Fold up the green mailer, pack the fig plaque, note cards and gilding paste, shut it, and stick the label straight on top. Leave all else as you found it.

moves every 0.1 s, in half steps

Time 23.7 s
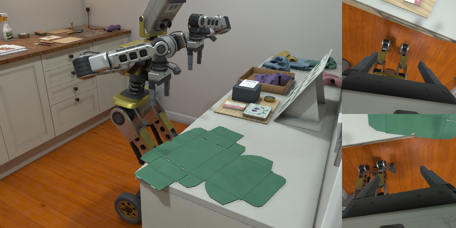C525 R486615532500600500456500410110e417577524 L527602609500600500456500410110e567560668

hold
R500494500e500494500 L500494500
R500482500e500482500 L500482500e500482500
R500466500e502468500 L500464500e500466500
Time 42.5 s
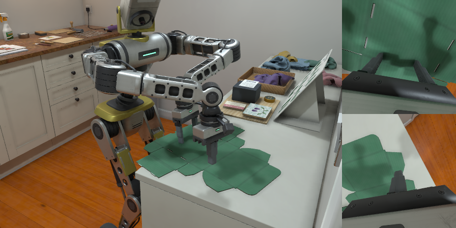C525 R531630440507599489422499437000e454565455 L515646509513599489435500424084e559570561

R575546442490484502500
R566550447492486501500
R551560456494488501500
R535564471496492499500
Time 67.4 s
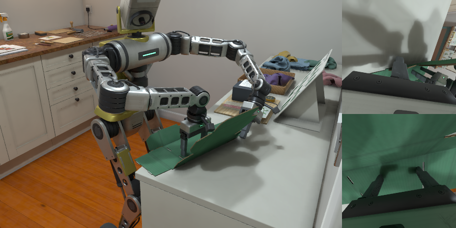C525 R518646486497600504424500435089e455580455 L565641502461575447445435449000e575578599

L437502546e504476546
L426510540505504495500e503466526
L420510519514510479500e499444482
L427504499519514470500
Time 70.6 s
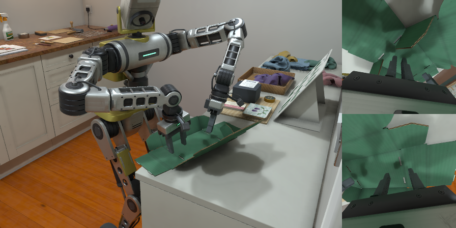C525 R501638479518597516425524438050e428578450 L535639509477595478478473406027e568552582

R397486468515502461460 L502510502524428500500e478470467
R392494479512500457460 L502510502522428498516e480482469
R392502498507496458460 L502512502522426496500e485494472
R398506519505496458489 L500512502522426496515
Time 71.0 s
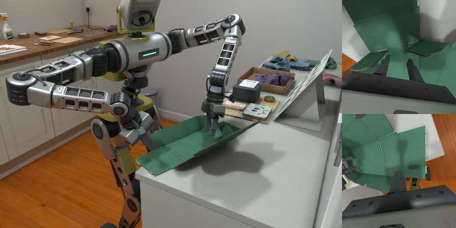C525 R478637477546585524438550439000e386575461 L535641510489598485530489405059e564548575

R416512552510498464500 L502512500520428498500e482498467
R441516576515498471500 L502512500518436499525e487506472
R500520579518500487500 L500520502512460498500e492514477
R548520564519500503500 L500526500
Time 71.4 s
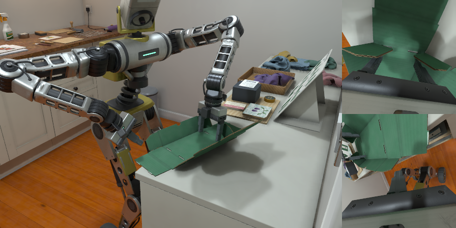C525 R471641492560574532448566446000e371570474 L535644510495600493563498423085e561549569

R546514538 L502526500
L500522500
L500520502
R502500498
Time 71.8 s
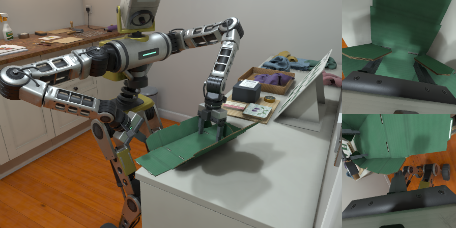C525 R475642495558574535447567448000e377573468 L536646510494600494563499422085e561550568

hold
hold
R510500486491500498500
R519500472480498493500
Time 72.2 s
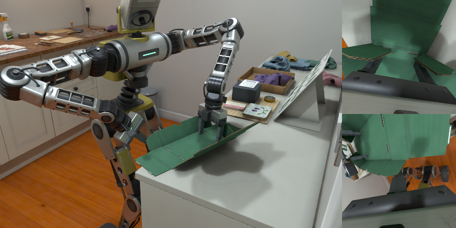C525 R476642493559574532448565445000e378574467 L536646510494600495563500422085e561551568

R522500467476498490500
R524500467478500492500
R537500467486500499500
R553502468495502507500
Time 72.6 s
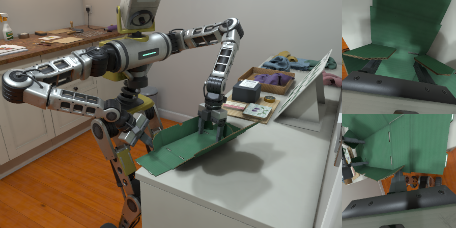C525 R483641486561576522450559436000e381575465 L536646510494600495563500422085e561551568

R566498482501504516500
R569496499505504526500e602522447
R566498518506504531500
R555502533506504533500
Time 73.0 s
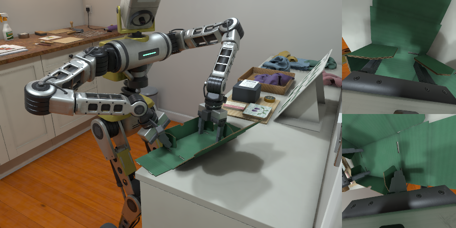C525 R497641488546586524438550439000e401580454 L536646510494600495563500422085e561551568

R537504546508502531500
R518506552509502525500
R502506544505500513500
R493504530
